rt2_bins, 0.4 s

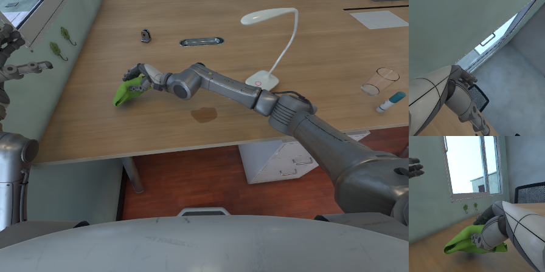R 611 262 90, -6 81 -58, 83 37 42, 16, tips 18 45 131, 24 84 139, 8 68 139, -11 78 132. L 504 402 304, 74 -66 8, -63 -74 -24, 104, tips 9 10 133, 25 -112 135, 7 -113 135, -11 -113 131. Camera 122 1 527, 52 -1 -85, -2 -100 0

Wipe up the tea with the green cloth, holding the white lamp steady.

0 127 129 128 128 128 128 255 130 137 126 128 119 124 127 122 128 128 122 128 128 128 128 128 128 128 0 128 128 128 128 128 128 128 128 128 128 128 128
